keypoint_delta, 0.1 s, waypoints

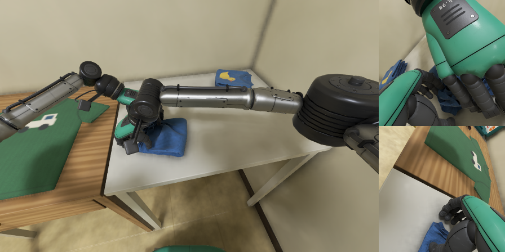R -162 384 267, 12 98 13, -99 11 12, 52, tips 15 15 124, 21 83 125, 4 82 125, -13 81 122, -27 82 109. L -148 378 368, 14 99 5, -99 14 6, 54, tips 15 -14 124, 21 -83 125, 4 -83 125, -13 -80 122, -27 -82 109. Base. Head 0 34. Camera 407, 0 74 68, 100 0 0

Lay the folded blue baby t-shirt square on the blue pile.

R501500499494501502503499502t500497500i500497501m500498500r500502500l500502500 L498501502506499497495500497t500499500i500503500m500503500r500500500l500501500 B500500500 E497500
